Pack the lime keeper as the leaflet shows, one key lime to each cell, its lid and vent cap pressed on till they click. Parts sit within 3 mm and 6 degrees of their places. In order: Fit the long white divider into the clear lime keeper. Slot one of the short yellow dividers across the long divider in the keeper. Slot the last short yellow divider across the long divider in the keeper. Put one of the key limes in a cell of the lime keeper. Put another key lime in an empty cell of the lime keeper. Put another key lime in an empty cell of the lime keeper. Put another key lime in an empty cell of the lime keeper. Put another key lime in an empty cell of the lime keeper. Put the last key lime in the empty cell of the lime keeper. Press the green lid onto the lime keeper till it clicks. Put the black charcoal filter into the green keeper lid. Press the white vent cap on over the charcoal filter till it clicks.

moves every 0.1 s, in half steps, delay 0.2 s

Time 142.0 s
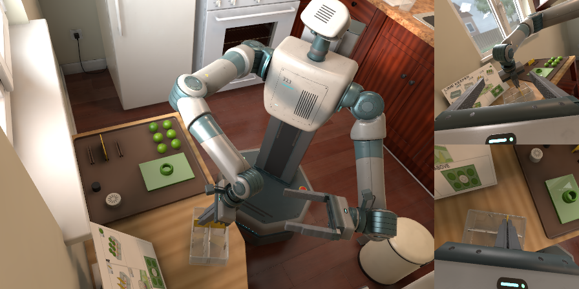C549 R511744376458591502503500600002e494666446 L568697366402507517518529594128e673757392

R500514504
R500514502
R500514502
R500514502
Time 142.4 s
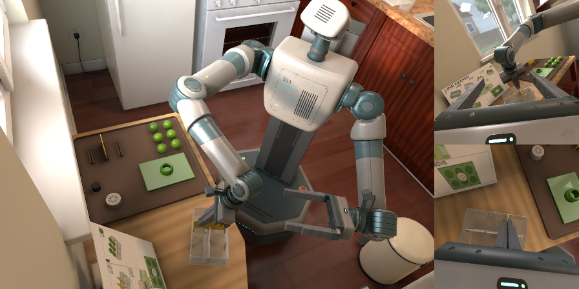C549 R511747376458591502503500600002e494668445 L568697366402507517518529594128e673757392

R498514502
R498514504
R500514504
R500514504
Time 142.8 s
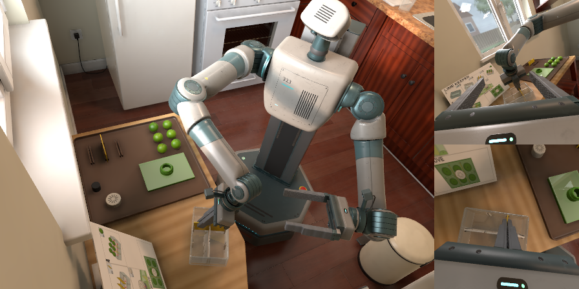C549 R511749376458591502503500600002e494669445 L568697366402507517518529594128e673757392

R500510502
R500506502
hold
hold
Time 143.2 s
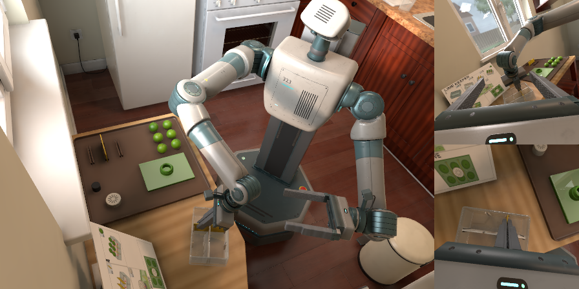C549 R511751376458591502503500600002e494671445 L568697366402507517518529594128e673757392

R500498502500500500500
hold
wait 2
R500498502500500500515
hold
